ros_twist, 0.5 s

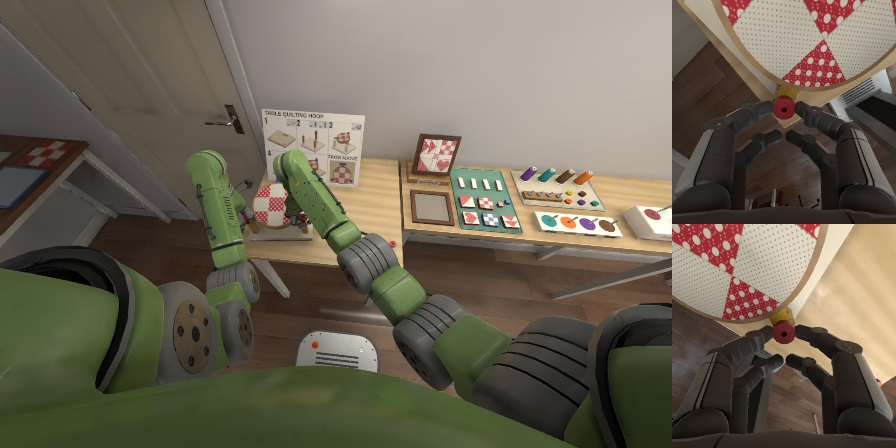R 503 161 989, 0 0 -100, 61 -79 0, 20, tips 18 -17 147, 18 18 147, -18 9 143, -18 -9 143. L 481 376 989, 0 -1 -100, -60 -80 0, 20, tips 19 18 147, 18 -18 146, -18 -10 144, -18 10 144. Base. Camera 101 9 1659, 51 5 -86, 10 -99 0

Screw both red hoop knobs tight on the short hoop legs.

right_twist: {linear: {x: -0.003, y: 0.032, z: 0.000}, angular: {x: -0.01, y: 0.10, z: -1.92}}
right_gripper: {position: 0.004}
right_thumb: {thumb_x: 0.000, thumb_y: 0.004, thumb_z: -0.002}
right_index: {index_x: 0.000, index_y: -0.005, index_z: -0.003}
right_middle: {middle_x: 0.000, middle_y: -0.002, middle_z: 0.001}
right_ring: {ring_x: 0.000, ring_y: 0.002, ring_z: 0.001}
left_twist: {linear: {x: 0.028, y: 0.013, z: 0.001}, angular: {x: 0.15, y: 0.05, z: -1.83}}
left_gripper: {position: 0.004}
left_thumb: {thumb_x: 0.000, thumb_y: -0.012, thumb_z: -0.007}
left_index: {index_x: 0.000, index_y: 0.016, index_z: -0.009}
left_middle: {middle_x: 0.000, middle_y: 0.010, middle_z: -0.006}
left_ring: {ring_x: 0.000, ring_y: -0.012, ring_z: -0.005}
cmd_vel: {linear: {x: 0.000, y: 0.000}, angular: {z: 0.000}}
